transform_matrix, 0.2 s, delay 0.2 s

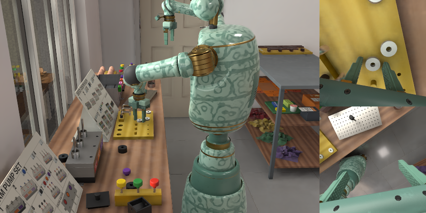R 404 -429 365, 0 0 -100, 0 -100 0, 110. L 438 -9 14, 0 0 -100, -97 23 0, 44. Base. Camera -251 1640 807, 30 -88 -37, -95 -33 0
right matrix: 1.000 0.001 0.000 0.404 0.001 -1.000 -0.002 -0.429 0.000 0.002 -1.000 0.365; gripper: 0.110
left matrix: -0.231 -0.973 0.001 0.438 -0.973 0.231 0.000 -0.009 -0.001 -0.001 -1.000 0.014; gripper: 0.044
base: 0.000 0.000 0.000

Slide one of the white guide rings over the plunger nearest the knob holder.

right matrix: 1.000 0.001 0.001 0.404 0.001 -1.000 -0.002 -0.429 0.001 0.002 -1.000 0.365
left matrix: -0.230 -0.973 0.002 0.439 -0.973 0.230 0.000 -0.009 0.000 -0.001 -1.000 0.013; gripper: 0.000
